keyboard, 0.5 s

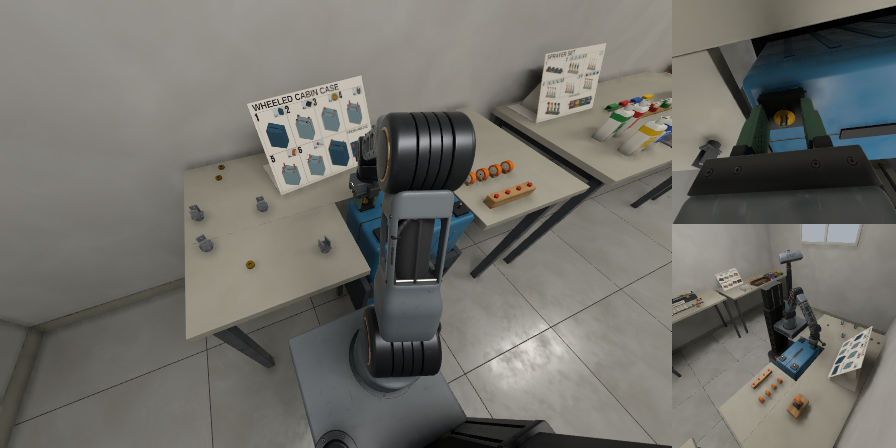R 92 558 533, -1 100 1, 93 0 37, 41. Base. Head -22 52. Camera 612, 0 79 62, 100 0 0

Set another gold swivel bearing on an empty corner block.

> a1 r18 s1
